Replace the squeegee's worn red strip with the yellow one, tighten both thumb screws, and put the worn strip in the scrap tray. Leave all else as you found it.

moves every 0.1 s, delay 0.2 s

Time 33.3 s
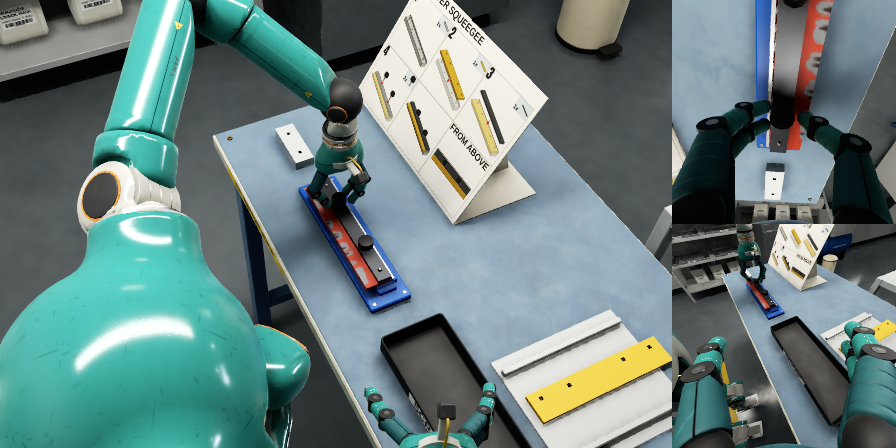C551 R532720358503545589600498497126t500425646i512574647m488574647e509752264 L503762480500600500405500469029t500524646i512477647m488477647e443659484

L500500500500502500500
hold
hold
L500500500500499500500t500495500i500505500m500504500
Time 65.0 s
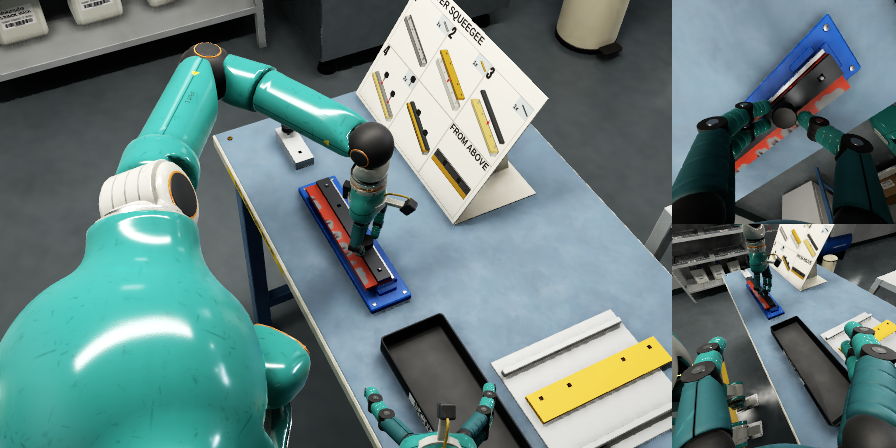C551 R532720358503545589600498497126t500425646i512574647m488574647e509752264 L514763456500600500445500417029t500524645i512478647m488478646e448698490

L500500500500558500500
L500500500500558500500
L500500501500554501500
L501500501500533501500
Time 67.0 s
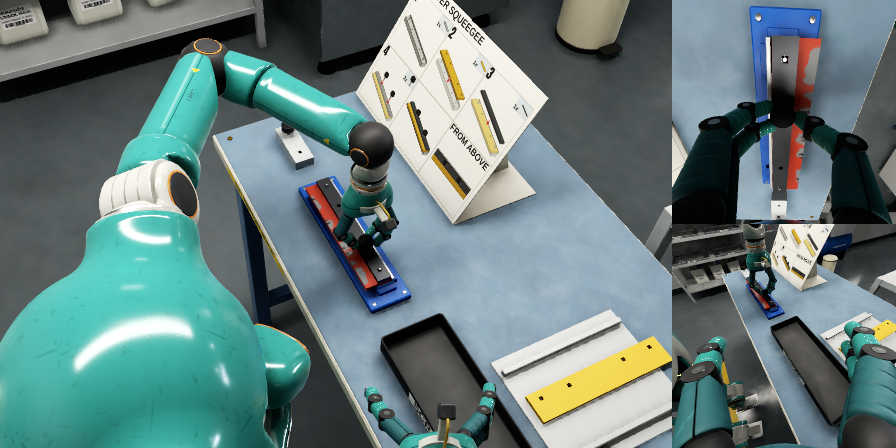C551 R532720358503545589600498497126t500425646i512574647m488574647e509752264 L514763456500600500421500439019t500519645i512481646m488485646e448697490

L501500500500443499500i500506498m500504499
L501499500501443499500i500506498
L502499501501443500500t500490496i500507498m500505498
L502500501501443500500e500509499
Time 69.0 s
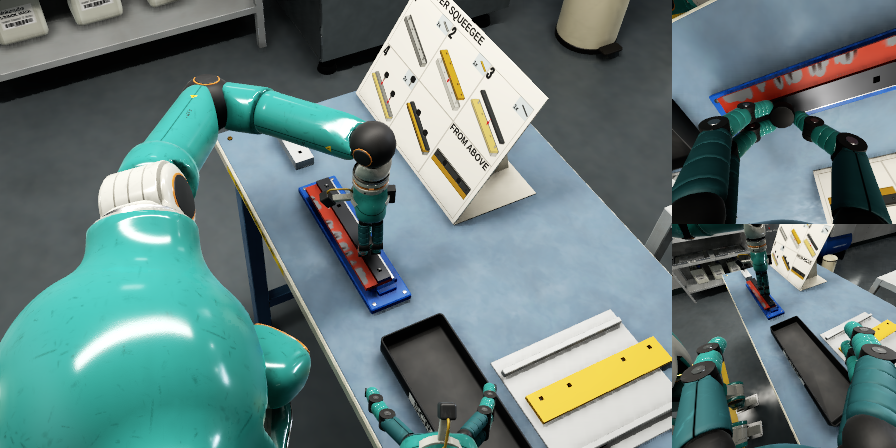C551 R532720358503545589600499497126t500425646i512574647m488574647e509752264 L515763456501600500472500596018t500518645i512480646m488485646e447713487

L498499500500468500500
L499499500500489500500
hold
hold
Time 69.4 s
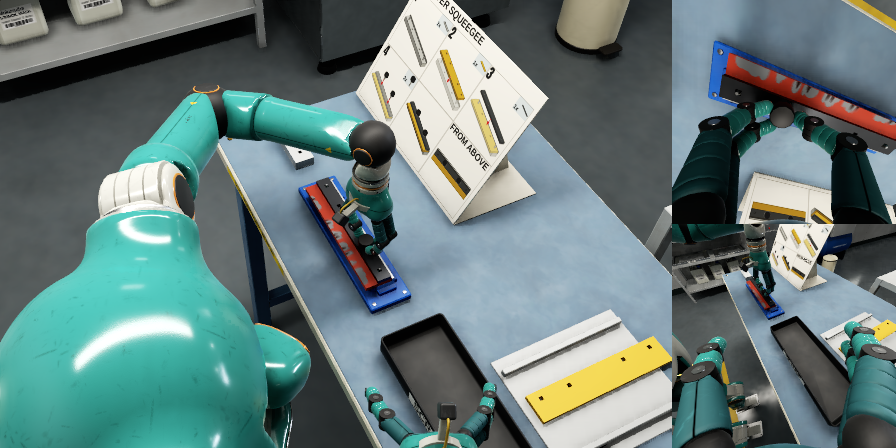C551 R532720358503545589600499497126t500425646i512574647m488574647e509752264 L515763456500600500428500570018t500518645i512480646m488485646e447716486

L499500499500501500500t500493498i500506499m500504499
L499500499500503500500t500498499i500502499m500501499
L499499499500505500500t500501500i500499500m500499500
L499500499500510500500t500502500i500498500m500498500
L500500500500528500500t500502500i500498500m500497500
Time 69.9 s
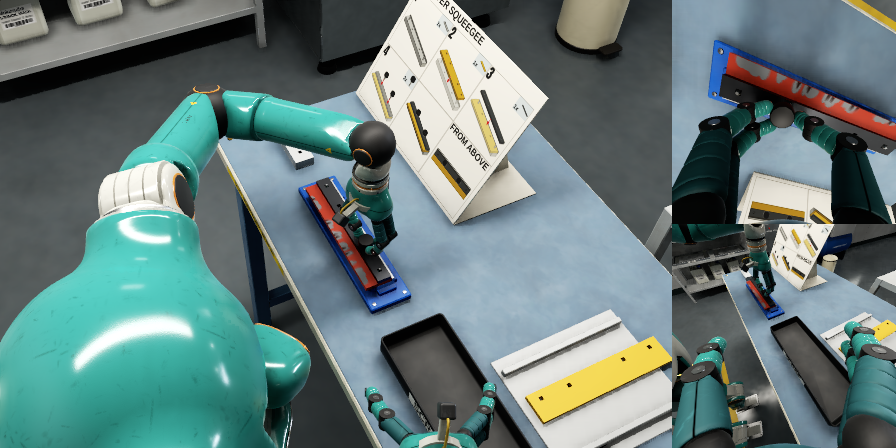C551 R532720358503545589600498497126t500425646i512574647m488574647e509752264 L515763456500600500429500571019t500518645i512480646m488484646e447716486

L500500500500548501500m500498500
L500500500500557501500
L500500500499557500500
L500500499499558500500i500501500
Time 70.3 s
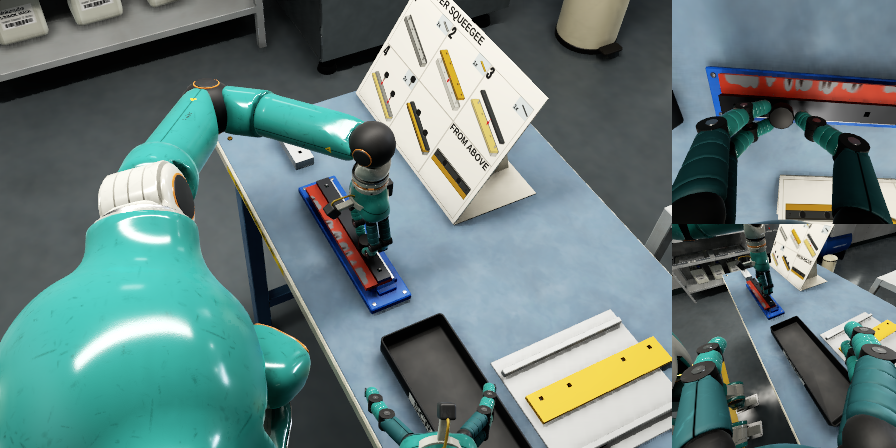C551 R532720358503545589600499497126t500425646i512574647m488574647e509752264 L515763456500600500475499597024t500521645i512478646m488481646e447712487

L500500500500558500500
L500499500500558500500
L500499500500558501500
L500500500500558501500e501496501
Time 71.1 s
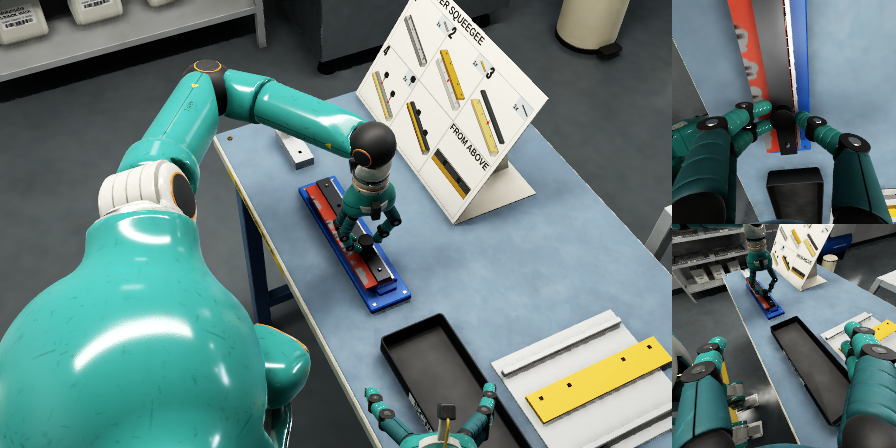C551 R532720358503545589600499497126t500425646i512574647m488574647e509752264 L515763456500600500600500505024t500521645i512478646m488481646e448705489

L499500500499558501500
L499500500500558501500
L499500500500558500500t500499499
L499500500499557500500
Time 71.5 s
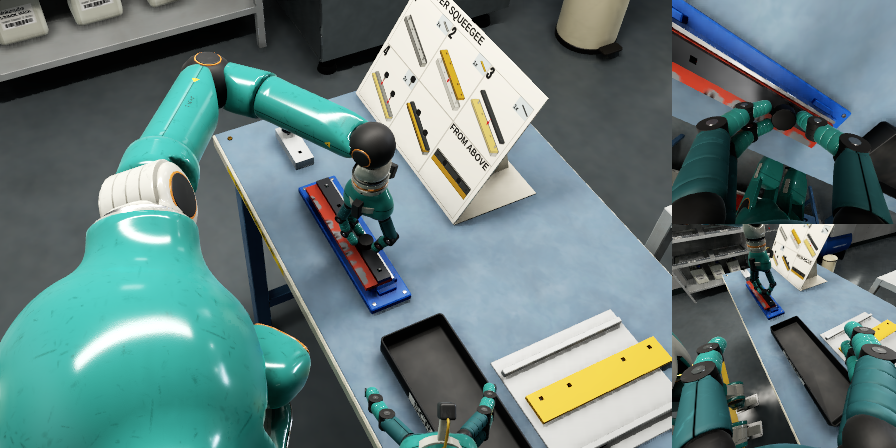C551 R532720358503545589600499497126t500425646i512574647m488574647e509752264 L515763456500600500575500434025t500522645i512479646m488481646e448702489

L499500501499558500500t500498499
L499500501500558500500
L499500501500558500500
L500500501500558501500
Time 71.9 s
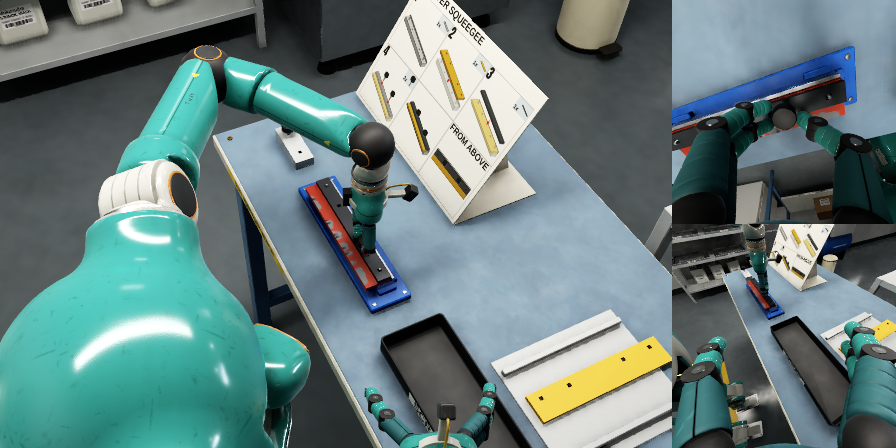C551 R532720358503545589600499497126t500425646i512574647m488574647e509752264 L515763456500600500485500401025t500522644i512479646m488481646e448699490

L500500501500558501500
L500500501499558500500
L500500501499558500500
L501500501500558500500
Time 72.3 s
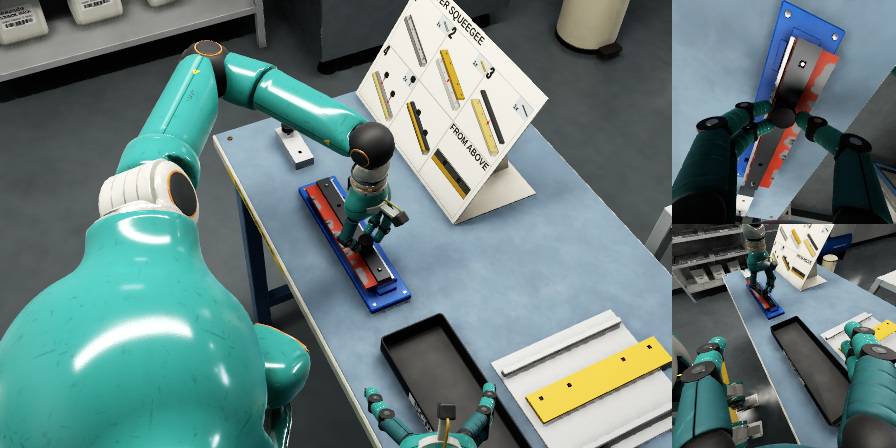C551 R532720358503545589600499497126t500425646i512574647m488574647e509752264 L514763456500600500414500449024t500521644i512479646m488481646e448696490

L501500501500554501500t500500501
L500499500500534501500
hold
hold
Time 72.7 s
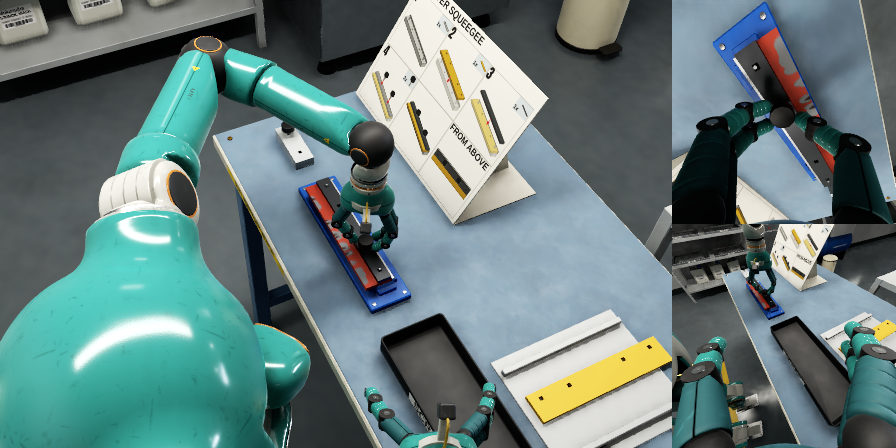C551 R532720358503545589600498497126t500425646i512574647m488574647e509752264 L515763456500600500404500527023t500521645i512478646m488481646e449695490

hold
L500501500500499500500t500496500i500505500m500504500
L500501500500498500500
L500500500500497500500t500496500i500499500m500504500
L500500500500495500500t500498499i500502499m500501499
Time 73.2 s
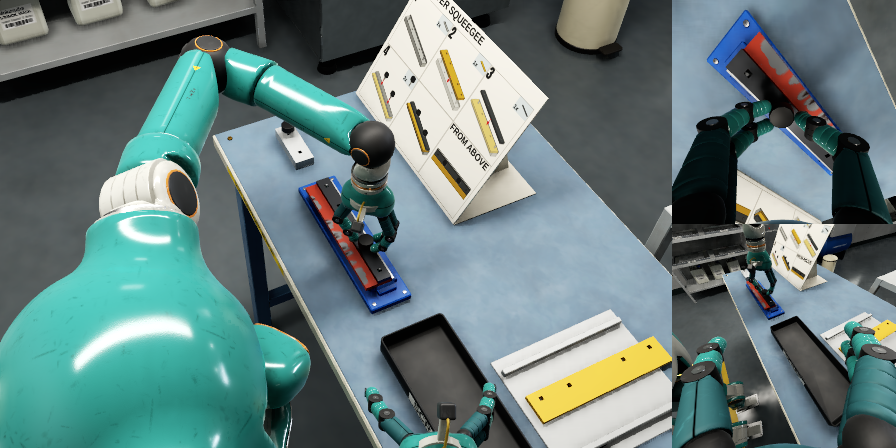C551 R532720358503545589600498497126t500425646i512574647m488574647e509752264 L515763456500600500405500530021t500519645i512479647m488482646e449695490

L500500500500490500500t500494497i500506498m500504498
L500500500500483500500t500492497i500508498m500506498
L500500500500468500500t500494498i500506499m500504499
L500500499500452499500t500494498i500506498m500504499
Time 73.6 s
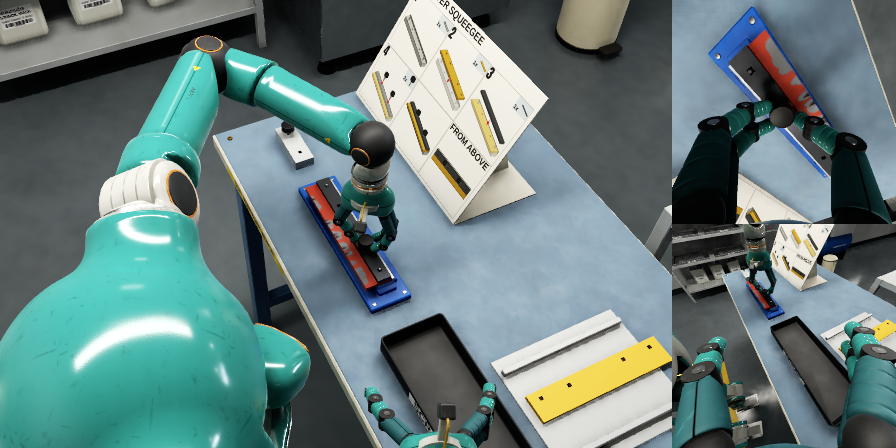C551 R532720358503545589600499497126t500425646i512574647m488574647e509752264 L515763456500600500402500518019t500518645i512480646m488483646e449696490

L500500499500444499500t500493498
L500500500500442500500m500504499
L501500500501443500500t500491497i500506498m500505498
L501500500501443500500t500490496i500507498
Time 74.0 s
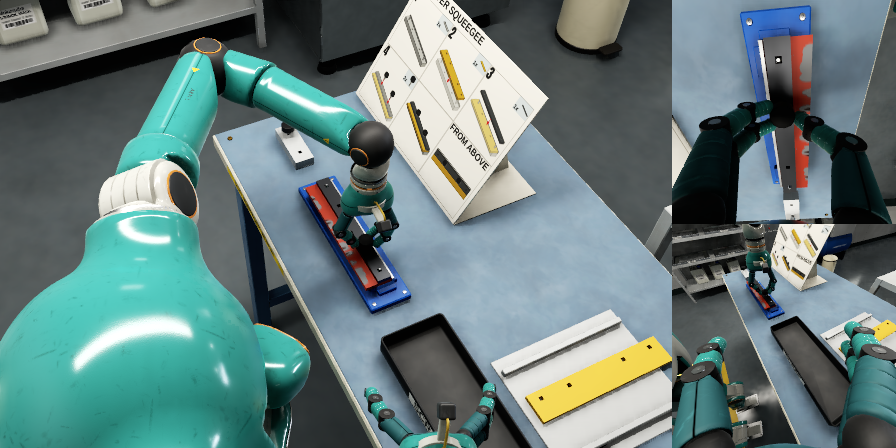C551 R532720358503545589600498497126t500425646i512574647m488574647e509752264 L514763456500600500414500448019t500518645i512481646m488484646e448697490

L501500500501443499500m500505498
L501500501501443499500
L502500501501443499500
L502500501501443500500
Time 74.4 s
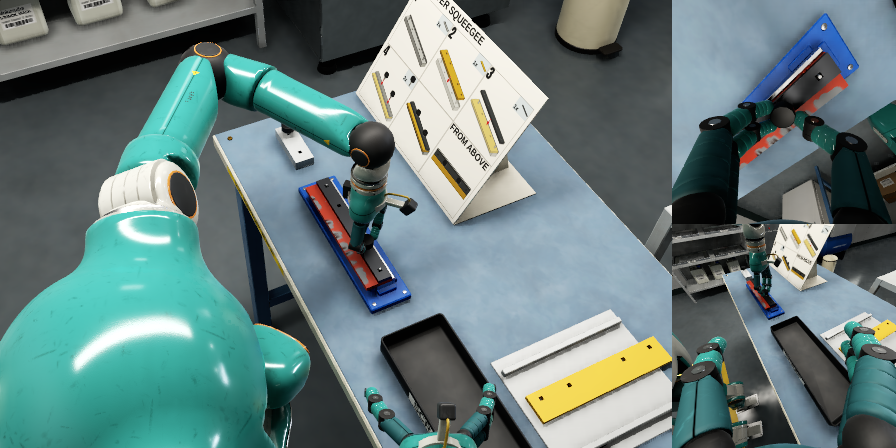C551 R532720358503545589600498497126t500425646i512574647m488574647e509752264 L514763455500600500484500401018t500518645i512481646m488485646e448699490

L501500502501443500500
L501500503501443499500
L501500503501443499500e498509499
L501500503501442500500
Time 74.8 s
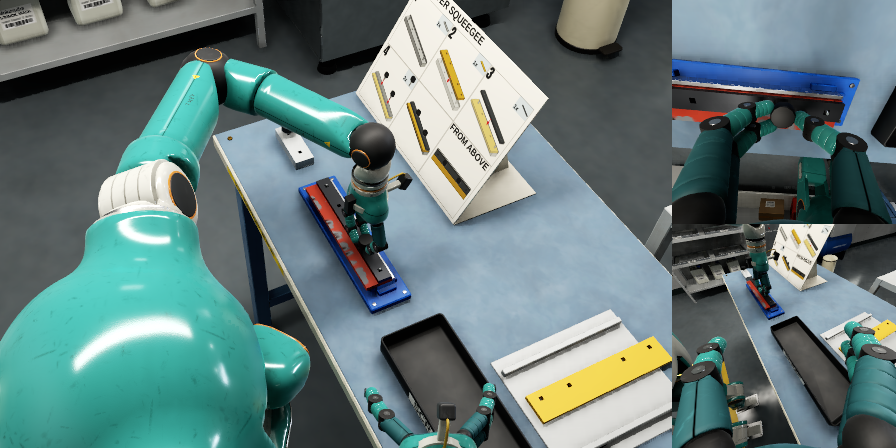C551 R532720358503545589600498497126t500425646i512574647m488574647e509752264 L515763455500600500565500424018t500519645i512481646m488485646e448701490

L501500504501443500500
L500500504501443500500
L500500504501443500500
L499500504501443500500
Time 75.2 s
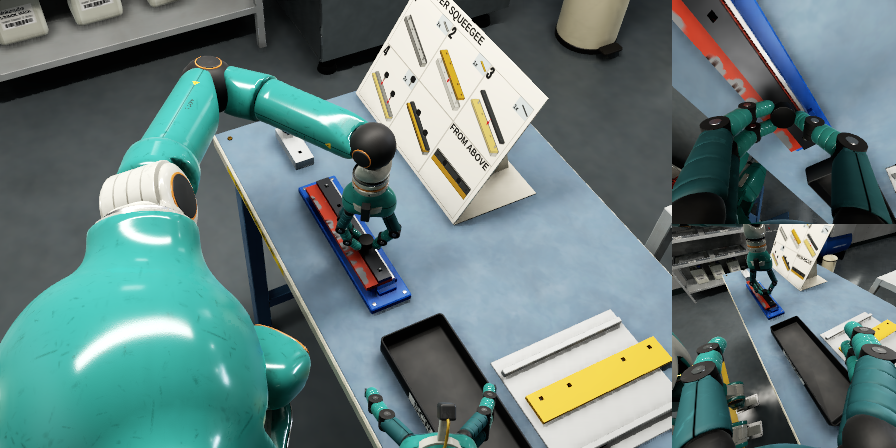C551 R532720358503545589600498497126t500425646i512574647m488574647e509752264 L515762455500600500600500501018t500519645i512481646m488485646e448705489

L499500504501443500500
L498500503501443500500
L498500503501443500500
L498500502500443500500
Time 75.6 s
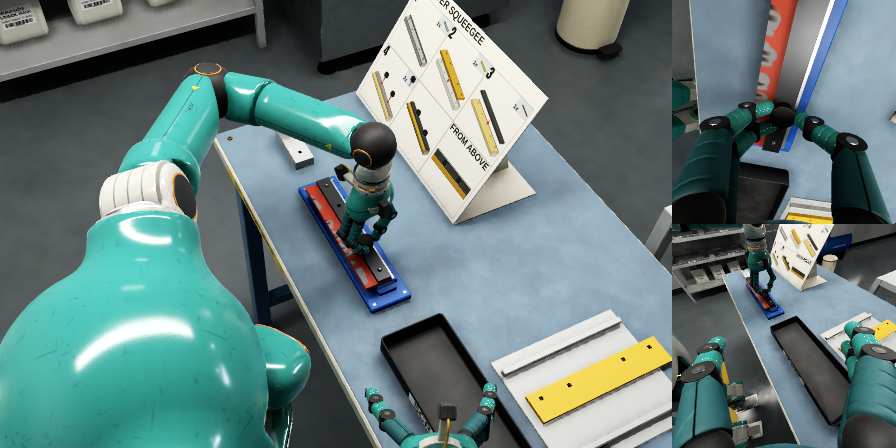C551 R532720358503545589600498497126t500425646i512574647m488574647e509752264 L516762456501600500564500577018t500518645i512481646m488485646e448709488

L498500502500442500500
L498500501500443500500
L498500501501443500500
L498500500501447500500
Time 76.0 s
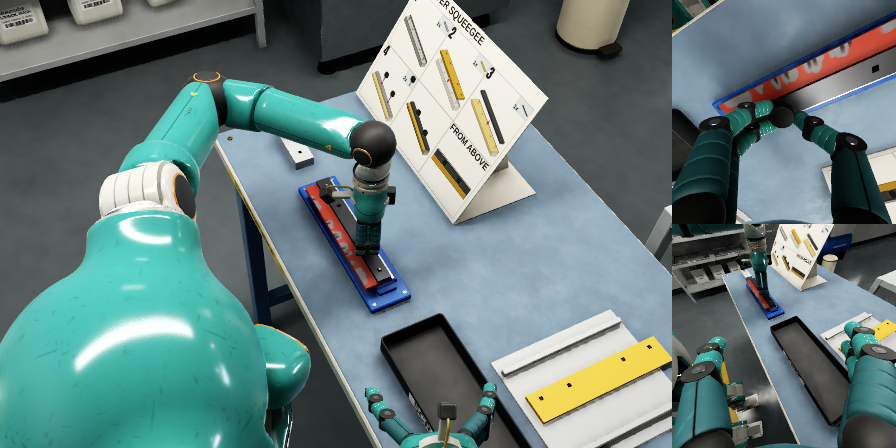C551 R532720358503545589600499497126t500425646i512574647m488574647e509752264 L515762456501600500482500598018t500518645i512481646m488484646e447712487

L498500500500468500500
L499500500500489500500
L499500499500498501500
hold
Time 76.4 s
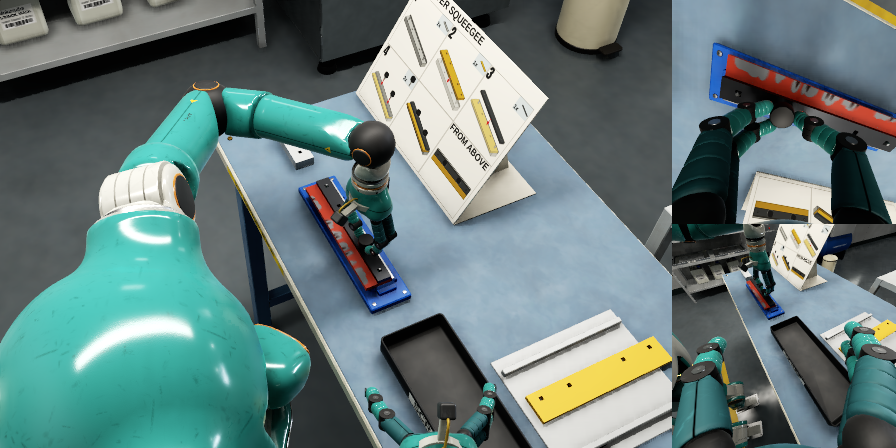C551 R532720358503545589600499497126t500425646i512574647m488574647e509752264 L515762456500600500429500570018t500518645i512480646m488484646e447715486

hold
L500500500500501500500t500493498i500506498m500504499
L500500500500503500500t500498499i500502499m500501499
L499500499500505500500t500501500i500499500m500499500
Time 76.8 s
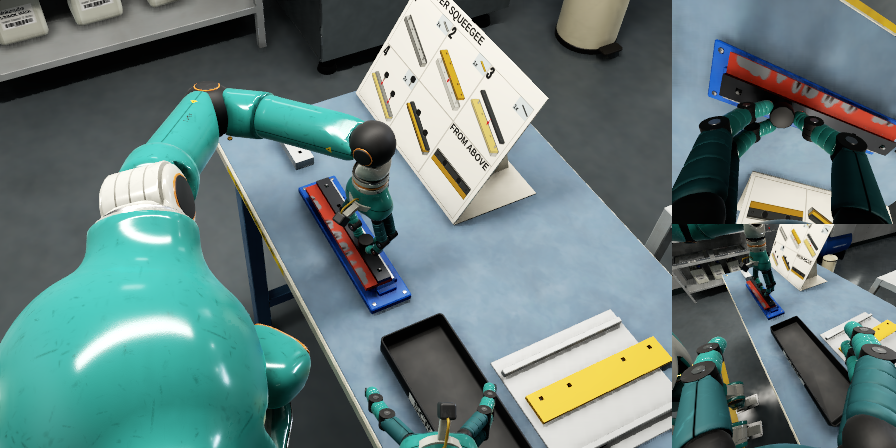C551 R532720358503545589600499497126t500425646i512574647m488574647e509752264 L515762456500600500428500570018t500518645i512480646m488484646e447715486

L499500499500510500500t500502500i500498500m500498500
L500500500500529500500t500502500i500498500m500497500
L500500499499548500500t500502500
L500499499499556501500i500499500
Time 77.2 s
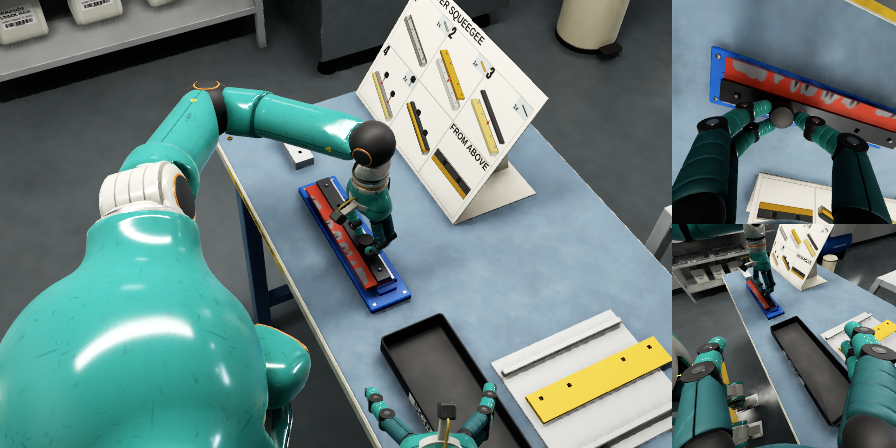C551 R532720358503545589600499497126t500425646i512574647m488574647e509752264 L515763456500600500446500584023t500520645i512478646m488482646e447714487

L500500500500558501500i500501500
L501500500500558500500i500501500e500493502
L501500500499558500500
L500500500500558500500
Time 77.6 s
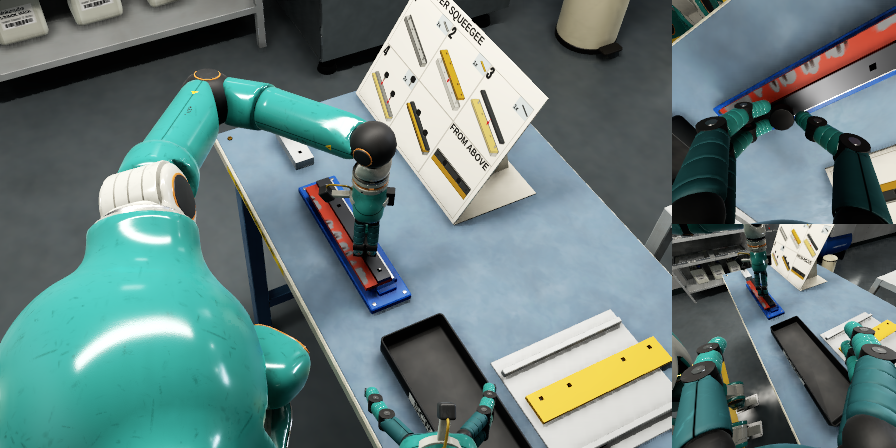C551 R532720358503545589600498497126t500425646i512574647m488574647e509752264 L515762456500600500530500595025t500521645i512478646m488480646e448710488

L500500500500558500500m500501500
L500500499500558500500
L500500500500558501500
L499500500499558501500
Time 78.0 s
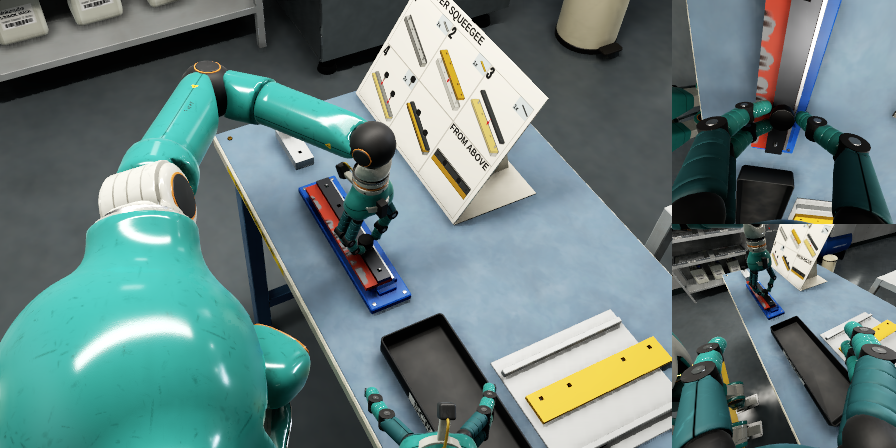C551 R532720358503545589600499497126t500425646i512574647m488574647e509752264 L515762456500600500593500537025t500521645i512478646m488481646e448706489

L499500500499558500500
L499500500500558500500
L499500499500558500500
L499500499499558501500
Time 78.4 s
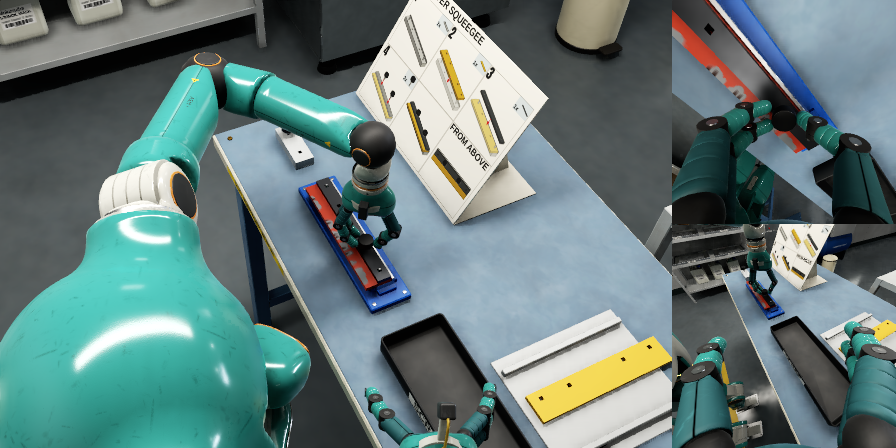C551 R532720358503545589600498497126t500425646i512574647m488574647e509752264 L515762456500600500588500452025t500522645i512478646m488481646e448702490

L499500500499558501500t500499499
L500500501500558500500t500498499
L499500501500558500500
L499500501499558500500
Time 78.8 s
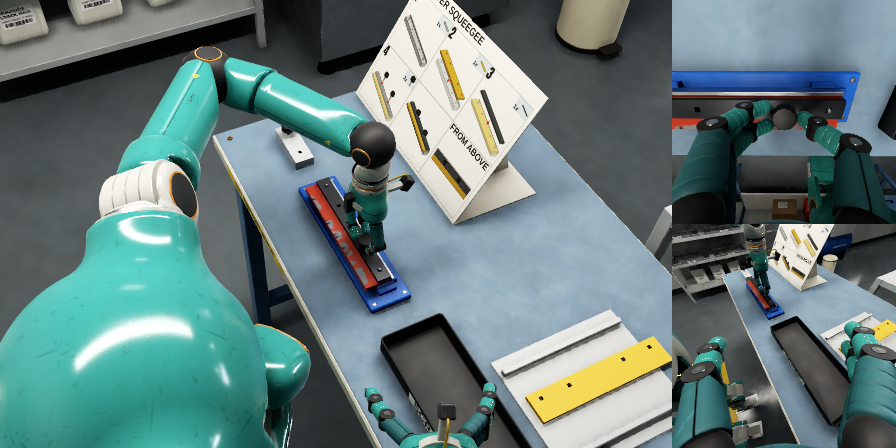C551 R532720358503545589600499497126t500425646i512574647m488574647e509752264 L515762456500600500518500402025t500522645i512478646m488481646e448700490

L499500501499558500500
L500499501500558500500
L500499501500558500500
L500500501500558501500
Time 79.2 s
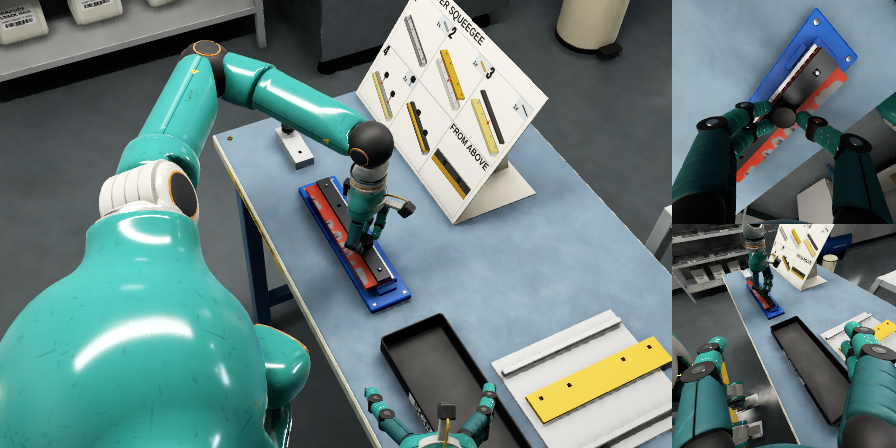C551 R532720358503545589600498497126t500425646i512574647m488574647e509752264 L514762456500600500443500418025t500522645i512478646m488481646e448698490

L500500500500558501500
L501500500499557500500
L501500501499554500500t500501500m500499500
L500500501500534500500t500502501m500498500
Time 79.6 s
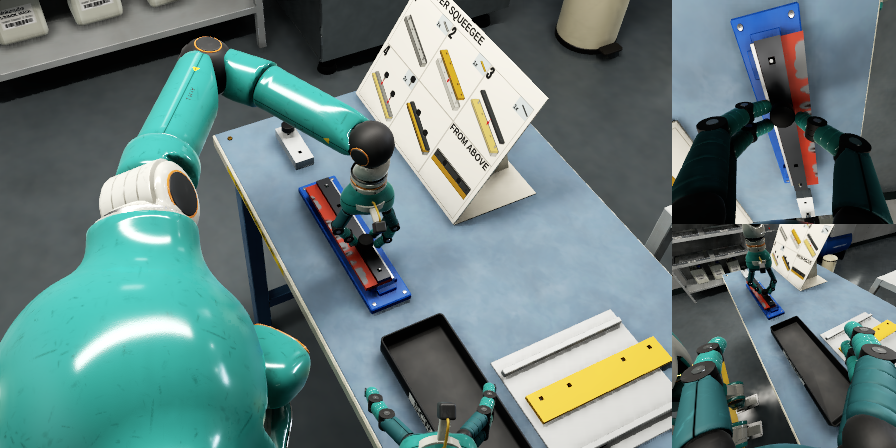C551 R532720358503545589600498497126t500425646i512574647m488574647e509752264 L515762456500600500400500503024t500521644i512478646m488481646e448695490

hold
hold
hold
Lt500496500i500505500m500503501
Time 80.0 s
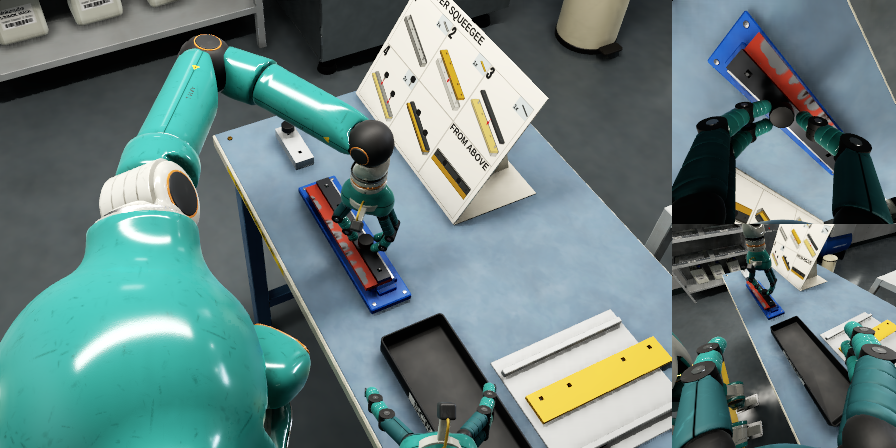C551 R532720358503545589600498497126t500425646i512574647m488574647e509752264 L515762456500600500405500532027t500523645i512478646m488479646e448695490

L500500500500498501500
L500500500500496500500t500496500i500499500m500504500
L500501500500495500500i500499499m500505500
L499500500500491500500t500501500m500505500
L500500500500483500500t500497499i500504499m500502499
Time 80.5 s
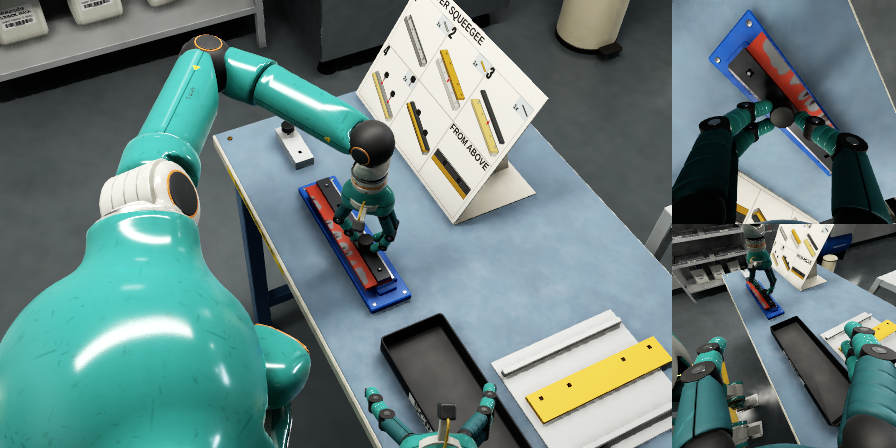C551 R532720358503545589600498497126t500425646i512574647m488574647e509752264 L515762456500600500404500527021t500519645i512479647m488483647e448695490

L500500500500467500500t500490496i500509498m500507497
L499500499500452500500t500489496i500509498m500507497
L500500499501445500500t500488495i500509497m500508497
L500500499501443500500t500487495i500511497m500509497
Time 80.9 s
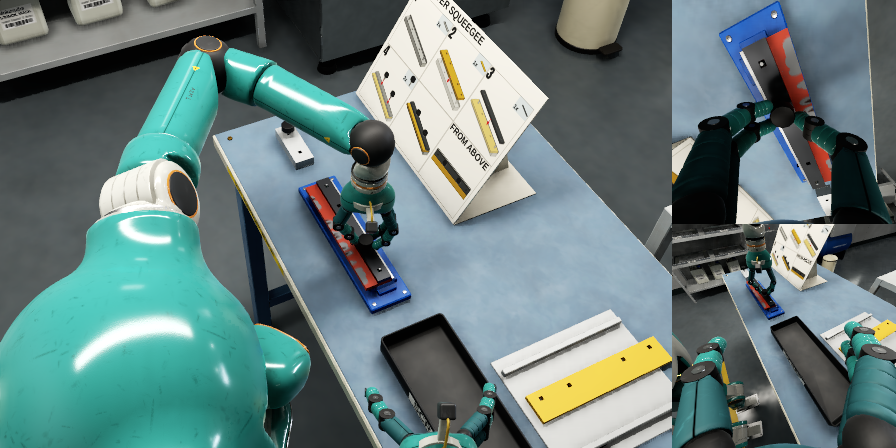C551 R532720358503545589600499497126t500425646i512574647m488574647e509752264 L514762456500600500402500479018t500518645i512480646m488485646e448696490

L501500499500443499500t500485494i500512496m500510496
L501500500500443499500t500483493i500513496m500511496
L501500500501442500500t500482492i500513495
L502500500501442500500
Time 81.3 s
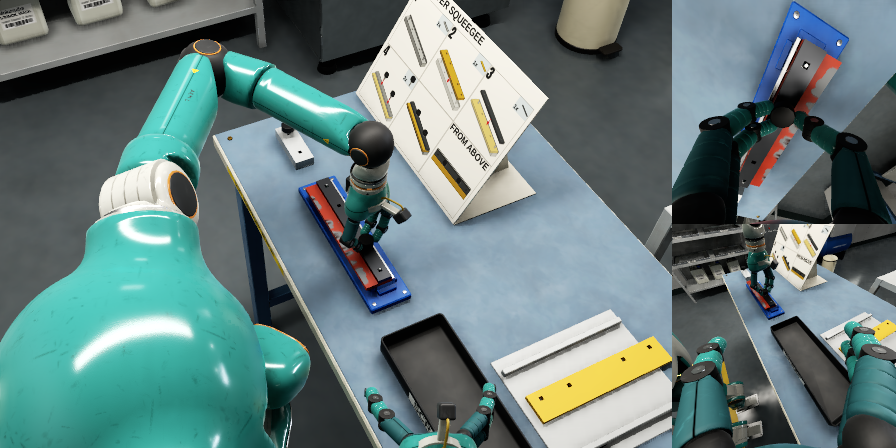C551 R532720358503545589600498497126t500425646i512574647m488574647e509752264 L514762456500600500443500418017t500518645i512481646m488486646e448697490

L502500501501443499500
L502500502501443499500e499508499
L502500502501443500500
L501500503501443500500
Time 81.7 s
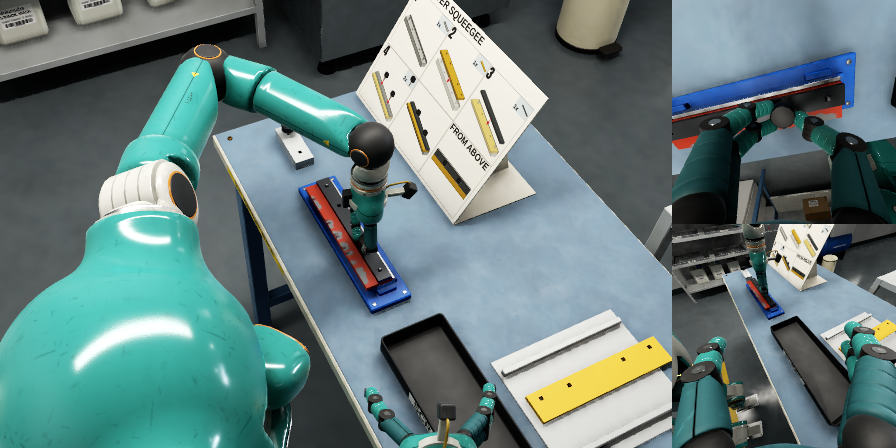C551 R532720358503545589600498497126t500425646i512574647m488574647e509752264 L515762455500600500537500407017t500518645i512482646m488486646e448700490

L501500503501442500500
L501500503501442500500
L500500504501443500500
L500500504501443500500
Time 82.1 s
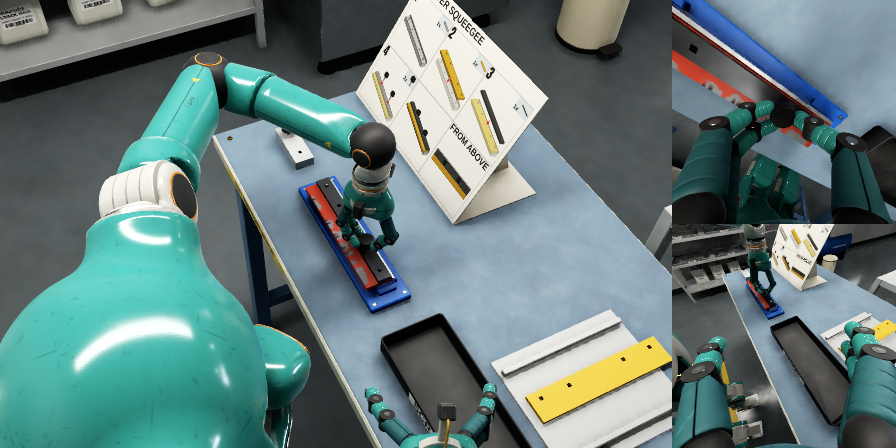C551 R532720358503545589600499497126t500425646i512574647m488574647e509752264 L515762455500600499591500458017t500518645i512482646m488486646e448703489

L500500504501442500500
L499500504501442500500
L498500503501443500500
L498500503501443501500
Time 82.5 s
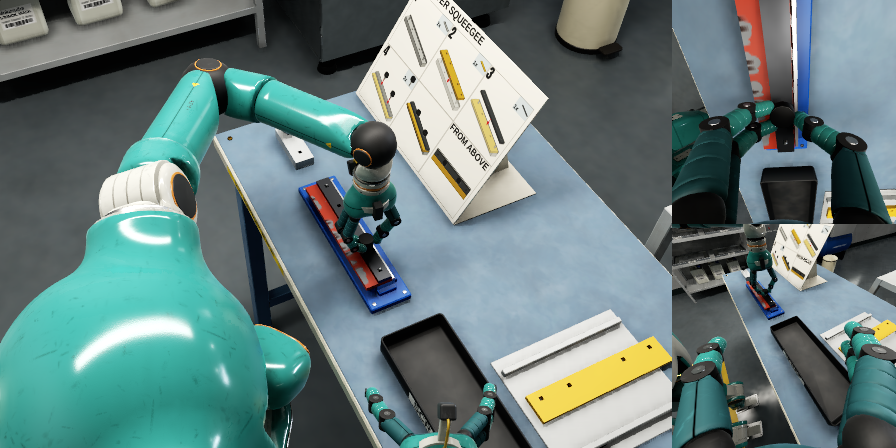C551 R532720358503545589600499497126t500425646i512574647m488574647e509752264 L516762455501600499585500552017t500518645i512481646m488486646e448706489

L498500503501443501500
L498500502501442500500e499511497
L498499502501443500500
L497498501500444500500t500483493i500515495
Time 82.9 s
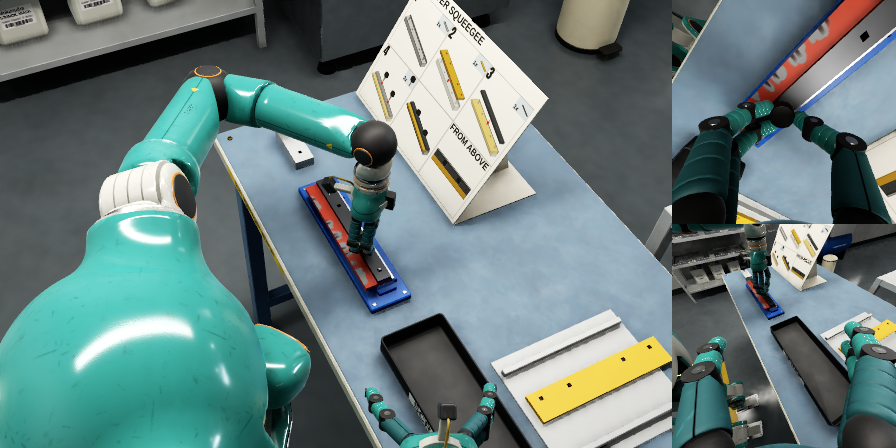C551 R532720358503545589600499497126t500425646i512574647m488574647e509752264 L516762456501600500514500599017t500517644i512481646m488486646e448710488

L498498500500444500500
L499497500500447500500
L499498500500467500500
L500499500500488500500
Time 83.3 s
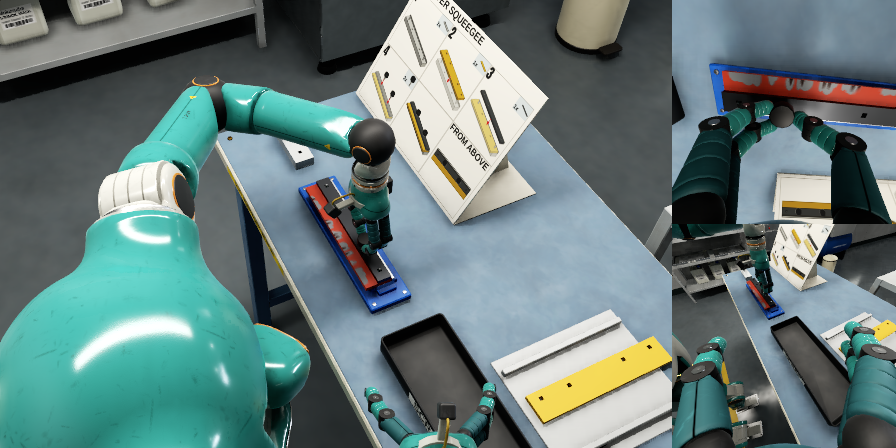C551 R532720358503545589600499497126t500425646i512574647m488574647e509752264 L515761456500600500436500577017t500517644i512481646m488486646e447714487

hold
hold
L500498500500508500500
L500495500500516500500
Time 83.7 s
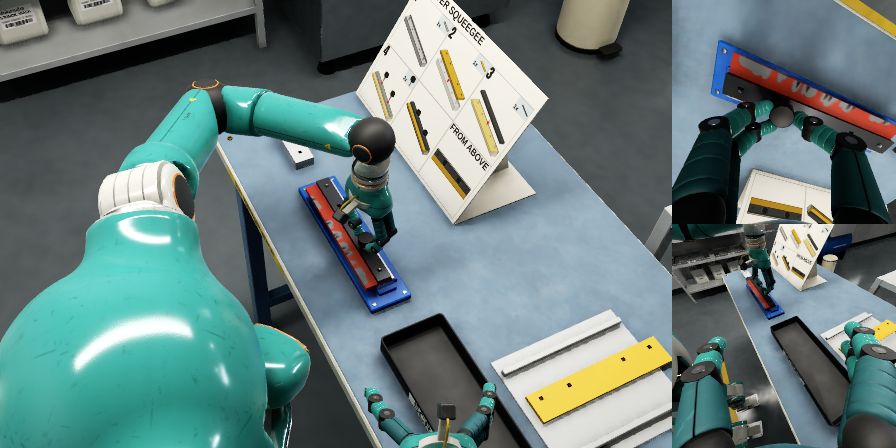C551 R532720358503545589600499497126t500425646i512574647m488574647e509752264 L515761456500600500428500569017t500517644i512481646m488486646e447714487

L500492500500519500500
L500490500500518501500
L500488500500518501500e503486504
L500487500500518500500e502480505
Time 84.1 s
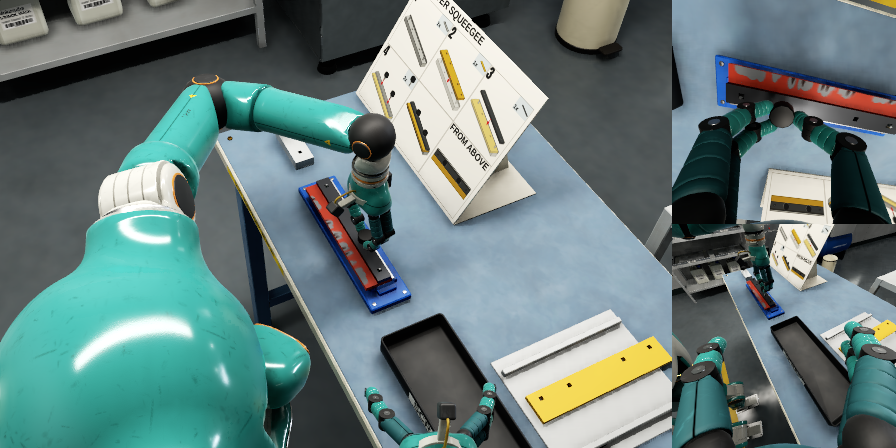C551 R532720358503545589600498497126t500425646i512574647m488574647e509752264 L515758456500600500448500585017t500517644i512481646m488486646e448711487

L500487500500518500500e501482504
L499488503500518500500
L492493518500520500500
L484498534499523501500
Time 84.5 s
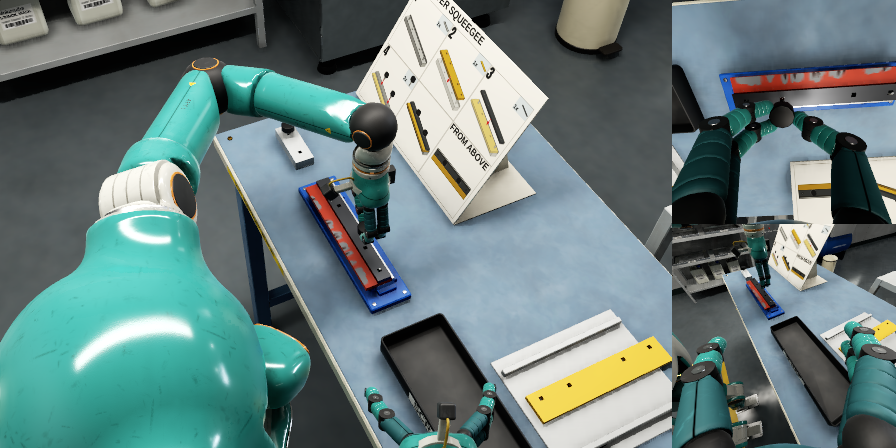C551 R532719358503545589600498497126t500425646i512574647m488574647e509752264 L515753456500600500471500596017t500517644i512481646m488486646e448705489

L480500543499525500500
L479500546500527500500e464470502
L479500546500528500500e469474499
L479501545500528500500i500516494m500510497e473479498
